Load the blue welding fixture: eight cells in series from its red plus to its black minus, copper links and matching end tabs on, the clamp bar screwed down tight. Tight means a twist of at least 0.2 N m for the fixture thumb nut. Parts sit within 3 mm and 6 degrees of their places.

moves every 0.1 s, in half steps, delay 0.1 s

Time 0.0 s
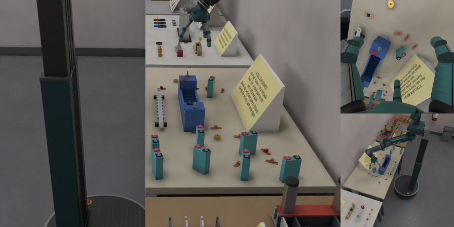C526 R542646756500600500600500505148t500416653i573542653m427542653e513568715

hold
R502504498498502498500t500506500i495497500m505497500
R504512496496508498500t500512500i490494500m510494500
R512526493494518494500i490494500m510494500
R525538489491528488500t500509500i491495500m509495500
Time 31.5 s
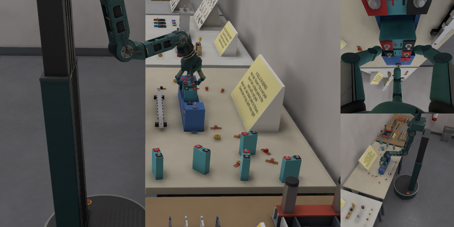C526 R532680722498584554412473540072t500454653i542524653m466519652e461630664

R500404500t500501500
R500390500m498501500
R500388502
R500398502
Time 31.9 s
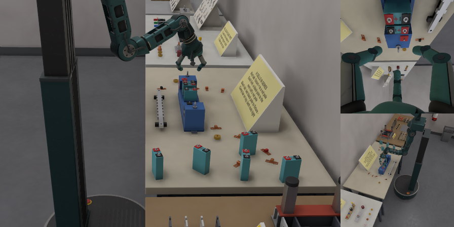C526 R532656722499584554412473540073t500455653i540523653m462522653e466630667

R500424500
R500450500
R500476500
R500490500
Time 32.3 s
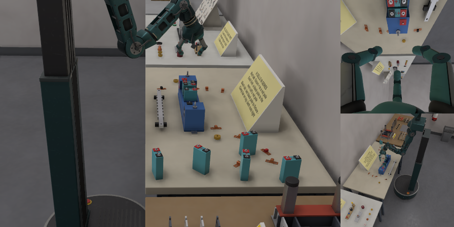C526 R532645722498584554412473540073t500455653i539523653m461522653e471628670

hold
R500500500
hold
B500500496
B500500490
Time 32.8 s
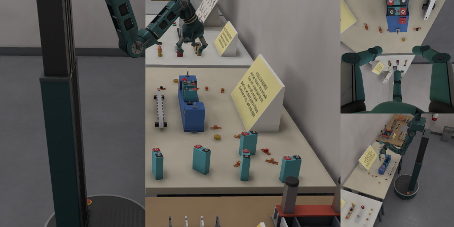C526 R532644722498584554412473540073t500455653i539523653m461522653e471628670

B500500482
B500500475
R500500498 B500500468
B500500462
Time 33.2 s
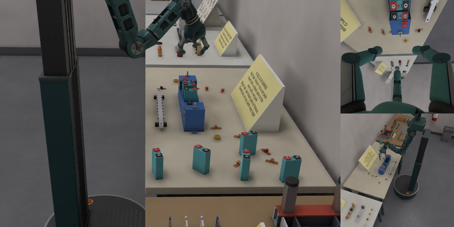C526 R535645716501584554415473545073t500455653i539523653m461522653e472628667

B500500455
B500500448
R502500498 B500500442
B500500438
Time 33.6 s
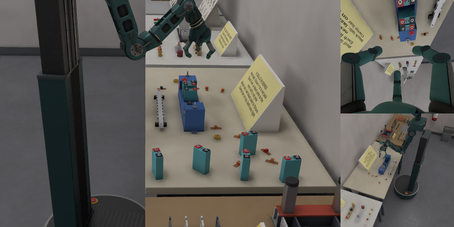C526 R543645701508584553422473556073t500455653i539523653m461522653e473628661

B500500433
B500500428
R500500500500502500500 B500500424
B500500421
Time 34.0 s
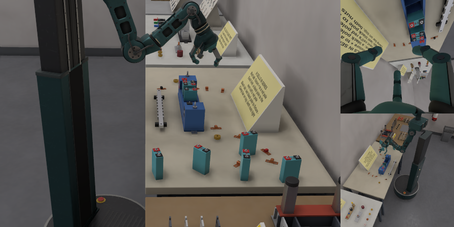C526 R549645678519584550435473570073t500455653i539523653m461522653e473628652

B500500418
B500500416
B500500414
R499498498 B500500413
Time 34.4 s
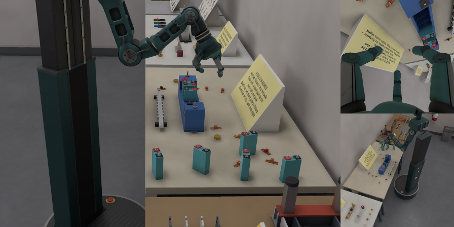C526 R551645648530584544454473584073t500455653i539523653m461522653e470628642

B500500412
B500500412
B500500413
B500500414
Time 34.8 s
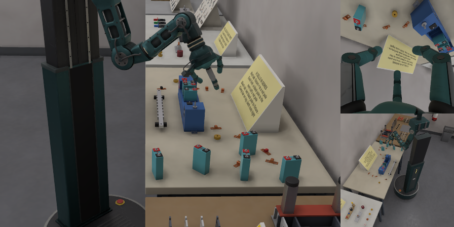C526 R545644618541584535477473593073t500455653i539523653m461522653e465628632

B500500417
B500500420
B500500423
B500500427
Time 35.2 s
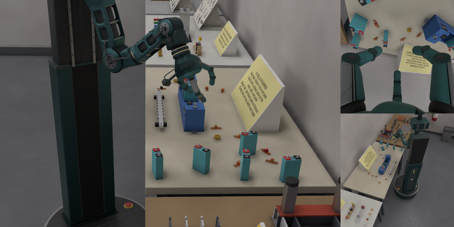C526 R531644589549584523503473596073t500455653i539523653m461522653e459628624

B500500432
B500500436
R501500503 B500500441
B500500448
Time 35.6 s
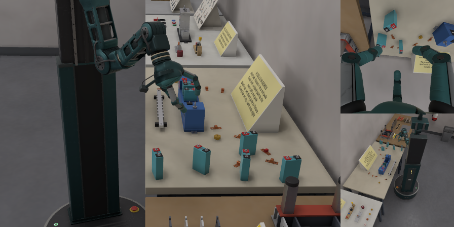C526 R516644571552584513521473594073t500455653i539523653m461522653e452628620

B500500454
B500500460
B500500466
B500500473
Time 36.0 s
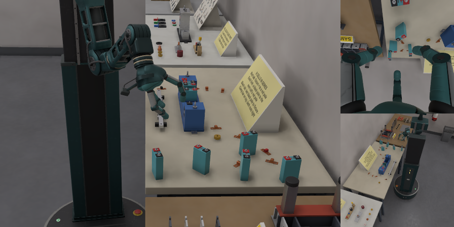C526 R506644562553584507531473591073t500455653i539523653m461522653e447628617

R502500500 B500500481
B500500488
B501500495
B509500499
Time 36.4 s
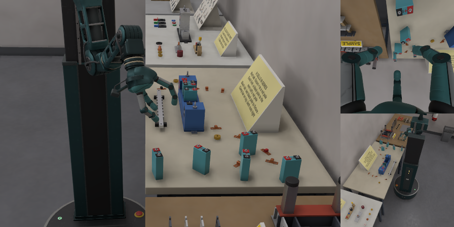C526 R501644558553584505536473589073t500455653i539523653m461522653e446628616

B523500501
R500502496500498500500 B538500501
R501506488 B549500501
B556500501
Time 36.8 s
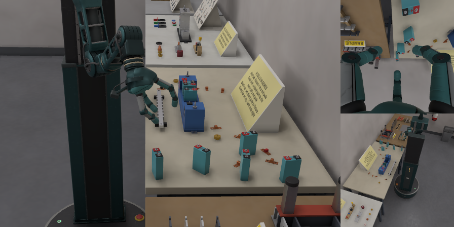C526 R503644546553584504535473590073t500455653i539523653m461522653e447628603

B556500501
B551500500
B540500500
B526500500
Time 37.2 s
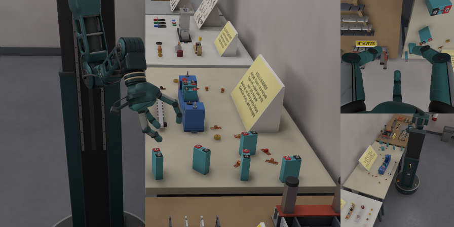C526 R505645524553584505535472590073t500455653i539523653m461522653e450628582

B510500501
B501500505
B498500513
B499500522
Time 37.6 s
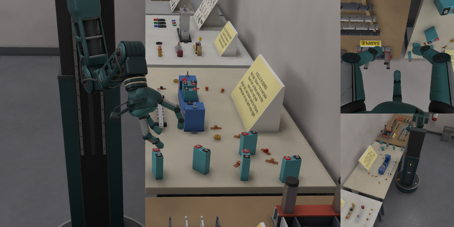C526 R506645521553584506534473590073t500455653i539523653m461522653e451628579

B500500530
R503502496 B500500537
B500500544
R502500502 B500500551
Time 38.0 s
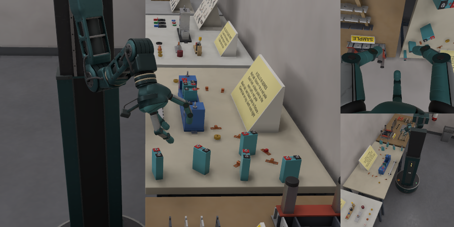C526 R515645529553584510525473593073t500455653i539523653m461522653e455628581

B500500558
B500500564
B500500569
B500500574
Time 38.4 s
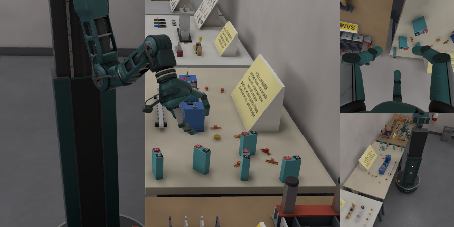C526 R530644545550584519509473596073t500455653i539523653m461522653e461628586

B500500577
R501500503 B500500580
B500500583
B500500586
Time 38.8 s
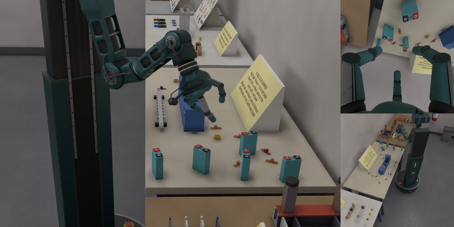C526 R544645568544584530487473595073t500455653i539523653m461522653e468628593

B500500587
B500500586
B500500586
B500500584
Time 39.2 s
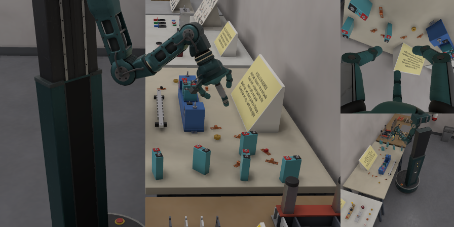C526 R553645598535584540463473589073t500455653i539523653m461522653e473628602

B500500582
B500500579
B500500576
B500500571
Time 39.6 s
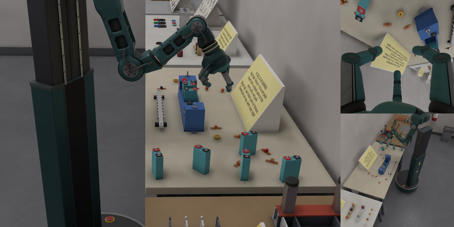C526 R555645626525584547443473578073t500455653i539523653m461522653e476628612

B500500566
B500500560
B500500553
R501500498 B500500546
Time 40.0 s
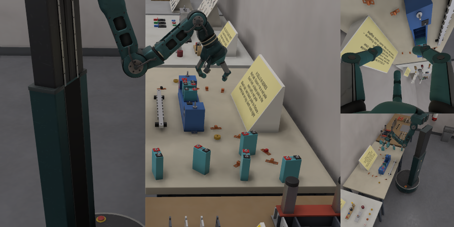C526 R551645649515584551430473566073t500455653i539523653m461522653e477628619

B500500540
B500500533
B500500525
R500498498 B500500516
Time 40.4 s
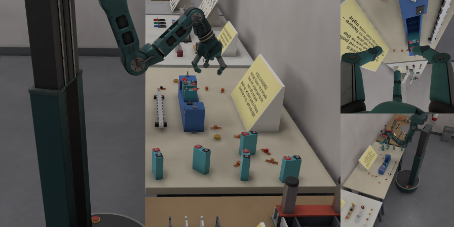C526 R548645662510584553423473558073t500455653i539523653m461522653e477628624

B500500507
hold
hold
R507508491501510506500t500497500i502501500m497502500 B500500500
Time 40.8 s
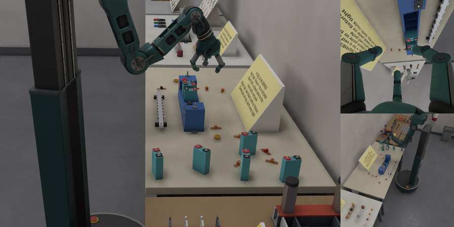C526 R547644664509584553422473556073t500455653i539523653m461522653e477628624

R513518480502524514500
R523532464505540523500
R533542451507554531500
R542552439507570537500
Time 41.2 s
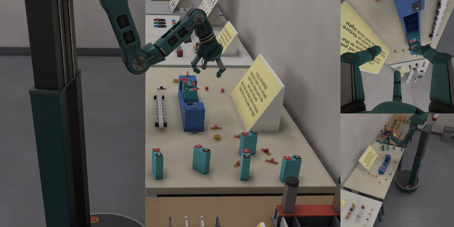C526 R550649658509584554439462570078t500452653i541524653m459524653e480627623

R544558431508580539500
R546560427507586537500
R546558425507588533500
R543556423508590529500
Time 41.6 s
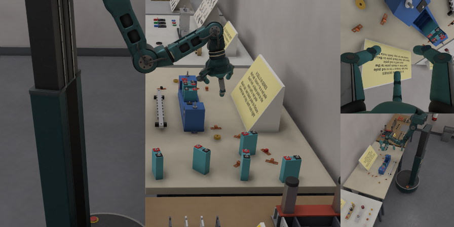C526 R560661644517584551499448585079t500452653i541524653m459524653e489624620

R541550423509590523500
R540544425511592521500
R536540426513592518500
R532532429515592518500
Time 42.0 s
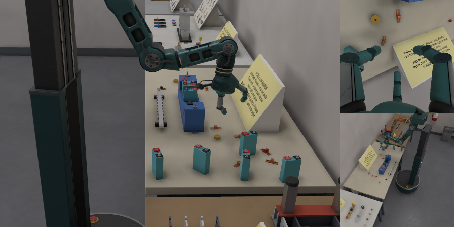C526 R569672628533584542559447560079t500452653i541524653m459524653e495621615

R528526429515592518500
R524518430515592520500
R520514430515592522500
R512508433514590526500
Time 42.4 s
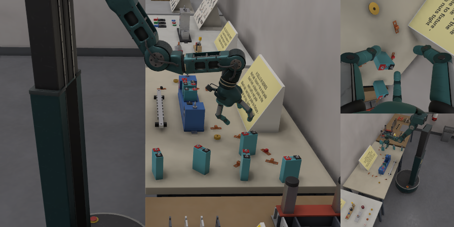C526 R575677612544586525589454503079t500452653i541524653m459524653e501617608

R508504432515590530500
R504500433513590532500
R500496431513588530500
R498494432510590529500
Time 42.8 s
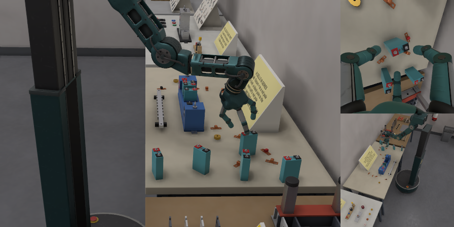C526 R576678598534594507578476442079t500452653i541524653m459524653e508611600

R496494430508590527500
R494494430507592523500
R492496430507592519500
R488502435506594515500
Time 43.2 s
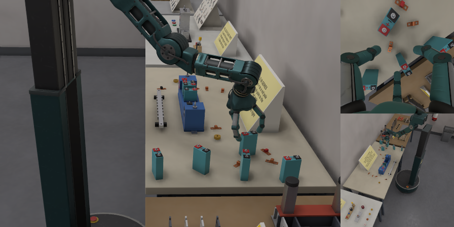C526 R575677583517598496528491404079t500452653i541524653m459524653e510606592

R487508439506592513500
R484514448510586511500
R483516456511578508500
R483516468511558506500
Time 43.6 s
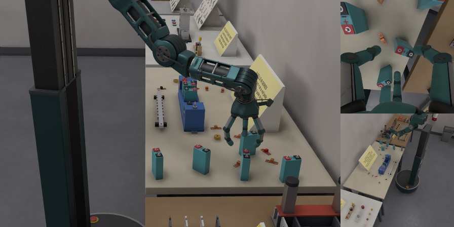C526 R572679571504600496465497406079t500452653i541524653m459524653e506608587

R487512482509538505500
R493508493505520503500
hold
hold
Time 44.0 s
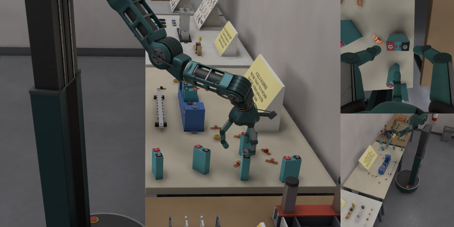C526 R569681567500600501443500418079t500452653i541524653m459524653e504608586

hold
R500498500
Re498512502
Re494524503
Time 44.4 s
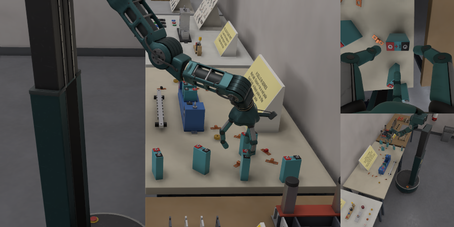C526 R569681567500600500443500418079t500452653i541524653m459524653e504609586

R500498500e494536503
Re494538503
R500500500e496540503
Re498538502
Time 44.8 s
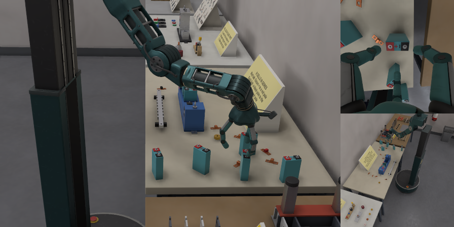C526 R569681567500600500443500418079t500452653i541524653m459524653e503617587

Re498534500
R500500500e500526500
R500502500e500518500
hold
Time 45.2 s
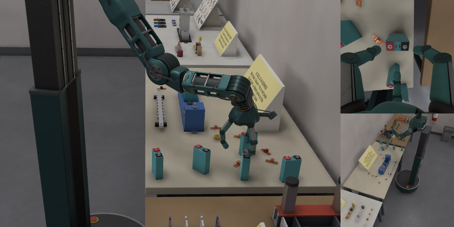C526 R569681567500600500443500418079t500452653i541524653m459524653e503623587

hold
hold
R500500500
hold
R500504500
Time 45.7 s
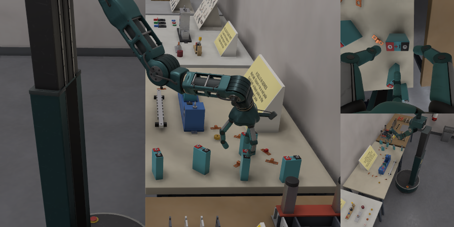C526 R569681567500600500443500418079t500452653i541524653m459524653e503623587

R500520500
R498536500
R498540500
R500534498t500503500i497498500m502499500
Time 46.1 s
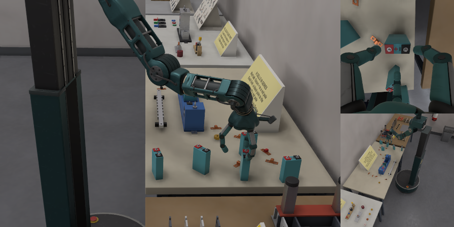C526 R569687567500600500443500418079t500452653i541524653m459524653e503623586

R500520498500500498500t500509500i493496500m507496500
R500508500t500512500i489494500m510494500
Rt500503499i496498499m504498499
Rt500511497i485491495m514492496
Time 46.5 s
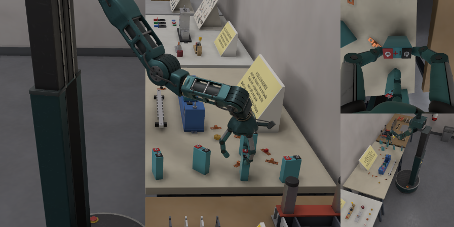C526 R569690567500600500443500418064t500459653i536521653m466520653e503623586

R500502500t500522492i472484487m525485489
Rt500530489i464479482m532481484
Rm523487488
Rt500532489i463479482m512493494
